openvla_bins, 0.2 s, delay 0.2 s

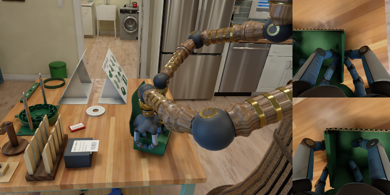R 64 162 1237, -4 87 48, -86 21 -46, 86, tips 0 -55 179, 55 1 178, 0 51 178, -55 0 179. L 9 230 1054, 2 88 47, 48 41 -78, 17, tips 0 22 173, 16 -3 170, 4 -15 170, -18 4 171. Base. Camera 748, 5 -88 -48

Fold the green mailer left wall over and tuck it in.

134 110 120 128 128 128 112 128 128 128 128 128 129 128 129 128 128 127 128 127 128 128 128 128 128 0 128 128 128 127 128 128 128 128 128 128 128 128 128 128 128
